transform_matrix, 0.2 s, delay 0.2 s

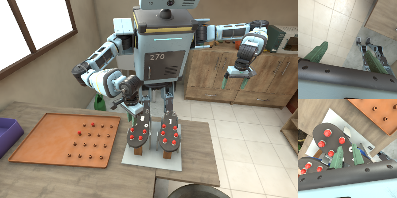R 476 -266 188, -1 -2 -100, -85 -53 1, 25. L 377 330 248, 0 0 -100, -20 -98 0, 100. Base. Camera 1040 -307 768, -77 17 -62, 20 98 1
right matrix: 0.529 -0.848 -0.006 0.476 -0.848 -0.529 -0.016 -0.266 0.010 0.013 -1.000 0.188; gripper: 0.025
left matrix: 0.979 -0.203 -0.005 0.377 -0.203 -0.979 0.005 0.330 -0.006 -0.004 -1.000 0.248; gripper: 0.100
base: 0.000 0.000 0.000

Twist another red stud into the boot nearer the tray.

right matrix: 0.721 -0.693 -0.008 0.419 -0.693 -0.721 -0.014 -0.341 0.004 0.016 -1.000 0.182
left matrix: 0.979 -0.203 -0.004 0.377 -0.203 -0.979 0.005 0.330 -0.005 -0.004 -1.000 0.248
